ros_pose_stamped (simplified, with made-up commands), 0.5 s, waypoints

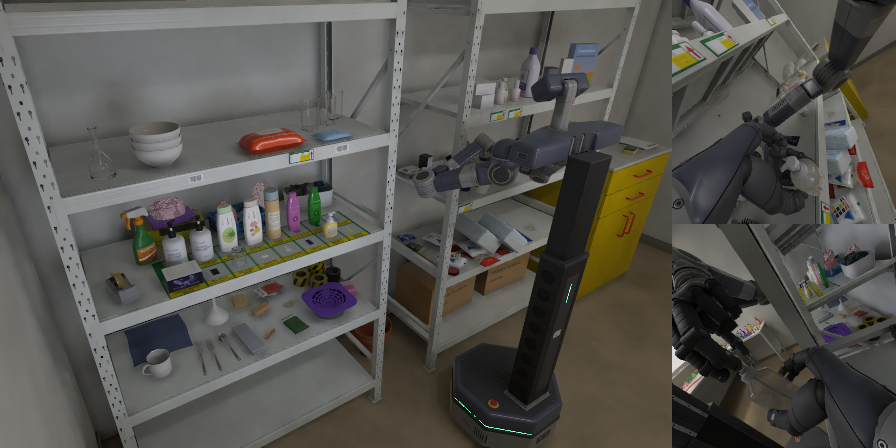R 380 -55 102, -91 22 -36, 25 97 -2, 45, tips 15 16 124, 24 76 125, 6 76 125, -10 43 55, -22 42 51. L 350 -38 184, 21 -20 -96, -41 87 -27, 70, tips 15 -4 125, 23 -90 125, 6 -89 126, -10 -40 66, -21 -39 60. Base. Camera -938 1605 942, 75 -47 -47, -54 -84 0
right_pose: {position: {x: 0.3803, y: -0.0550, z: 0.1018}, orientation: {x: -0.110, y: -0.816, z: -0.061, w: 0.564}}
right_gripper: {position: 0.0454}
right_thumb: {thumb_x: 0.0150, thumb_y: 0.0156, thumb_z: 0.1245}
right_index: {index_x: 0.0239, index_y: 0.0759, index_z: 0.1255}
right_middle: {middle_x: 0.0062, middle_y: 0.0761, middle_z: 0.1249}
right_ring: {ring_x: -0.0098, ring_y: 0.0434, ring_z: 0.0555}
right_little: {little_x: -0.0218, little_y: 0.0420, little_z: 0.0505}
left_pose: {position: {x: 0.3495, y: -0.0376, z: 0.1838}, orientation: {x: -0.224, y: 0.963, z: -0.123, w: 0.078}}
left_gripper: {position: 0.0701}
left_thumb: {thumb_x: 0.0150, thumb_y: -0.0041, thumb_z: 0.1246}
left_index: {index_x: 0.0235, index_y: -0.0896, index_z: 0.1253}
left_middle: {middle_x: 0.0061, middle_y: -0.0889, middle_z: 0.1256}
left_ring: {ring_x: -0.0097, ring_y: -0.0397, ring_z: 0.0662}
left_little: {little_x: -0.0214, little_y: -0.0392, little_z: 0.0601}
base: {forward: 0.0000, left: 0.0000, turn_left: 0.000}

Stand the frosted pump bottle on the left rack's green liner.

right_pose: {position: {x: 0.3799, y: -0.0546, z: 0.1021}, orientation: {x: -0.109, y: -0.817, z: -0.061, w: 0.563}}
right_gripper: {position: 0.0305}
right_thumb: {thumb_x: 0.0190, thumb_y: 0.0560, thumb_z: 0.1113}
right_index: {index_x: 0.0218, index_y: 0.0543, index_z: 0.1204}
right_middle: {middle_x: 0.0055, middle_y: 0.0564, middle_z: 0.1188}
right_ring: {ring_x: -0.0099, ring_y: 0.0437, ring_z: 0.0553}
right_little: {little_x: -0.0214, little_y: 0.0420, little_z: 0.0505}
left_pose: {position: {x: 0.3601, y: -0.0497, z: 0.1250}, orientation: {x: -0.223, y: 0.960, z: -0.143, w: 0.096}}
left_gripper: {position: 0.0702}
left_thumb: {thumb_x: 0.0151, thumb_y: -0.0042, thumb_z: 0.1246}
left_index: {index_x: 0.0235, index_y: -0.0897, index_z: 0.1253}
left_middle: {middle_x: 0.0061, middle_y: -0.0891, middle_z: 0.1258}
left_ring: {ring_x: -0.0097, ring_y: -0.0397, ring_z: 0.0661}
left_little: {little_x: -0.0211, little_y: -0.0392, little_z: 0.0604}
base: {forward: 0.0000, left: -0.0001, turn_left: 0.000}
